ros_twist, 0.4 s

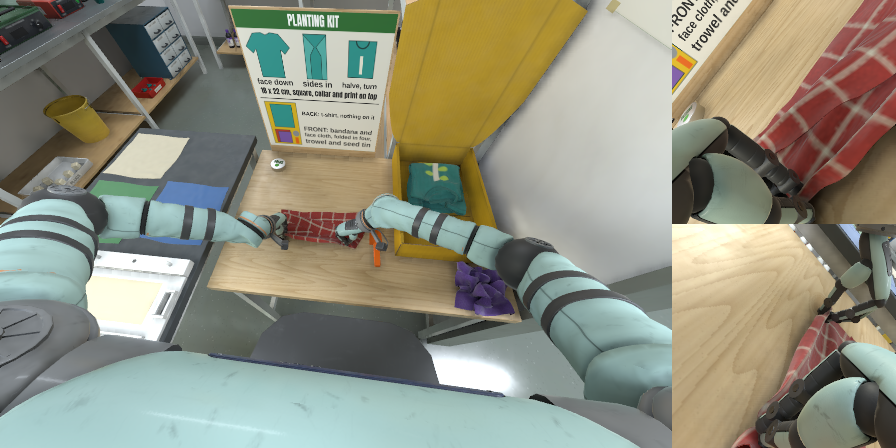R 421 20 796, 0 -1 -100, 4 100 -1, 0, tips 11 33 105, 18 35 103, 4 43 106. L 432 225 794, -1 0 -100, -100 9 1, 0, tips 14 -31 106, 19 -43 106, 3 -43 105. Base. Head 7 55. Camera 89 9 1442, 52 7 -85, 12 -99 -1

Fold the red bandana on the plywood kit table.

right_twist: {linear: {x: 0.011, y: 0.002, z: 0.043}, angular: {x: 0.00, y: 0.00, z: 0.00}}
right_gripper: {position: 0.000}
right_thumb: {thumb_x: 0.000, thumb_y: 0.000, thumb_z: 0.000}
right_index: {index_x: 0.000, index_y: 0.000, index_z: 0.000}
right_middle: {middle_x: -0.001, middle_y: -0.003, middle_z: -0.001}
left_twist: {linear: {x: 0.004, y: 0.001, z: 0.042}, angular: {x: 0.00, y: 0.00, z: 0.00}}
left_gripper: {position: 0.000}
left_thumb: {thumb_x: 0.000, thumb_y: 0.000, thumb_z: 0.000}
left_index: {index_x: 0.000, index_y: 0.000, index_z: 0.000}
left_middle: {middle_x: 0.000, middle_y: 0.000, middle_z: 0.000}
cmd_vel: {linear: {x: 0.000, y: 0.000}, angular: {z: 0.000}}
head: {pan: 0.00, tilt: 0.00}
